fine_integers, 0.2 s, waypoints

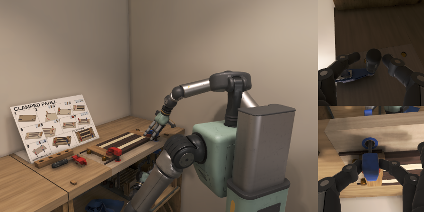R 547 137 915, 36 21 -91, -51 86 0, 18, tips 0 -19 144, 23 78 146, 0 17 145, -23 89 140. L 595 169 700, 59 -58 56, 71 71 0, 35, tips 0 27 145, 23 -101 130, 0 -25 147, -23 -101 130. Base. Camera -655 650 1413, 89 -39 -24, -40 -92 1
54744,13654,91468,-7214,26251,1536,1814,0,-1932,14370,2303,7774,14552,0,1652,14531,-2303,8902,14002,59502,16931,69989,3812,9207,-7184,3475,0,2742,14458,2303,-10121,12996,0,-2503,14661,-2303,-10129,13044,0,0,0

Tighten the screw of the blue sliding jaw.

54905,13660,91263,-7178,26256,1513,356,0,447,13242,2303,7827,14476,0,-1782,12703,-2303,8992,13995,59873,17076,69993,5568,8711,-10475,3460,0,2756,14473,2303,-10230,12936,0,-2473,14590,-2303,-10257,12918,-11,7,2
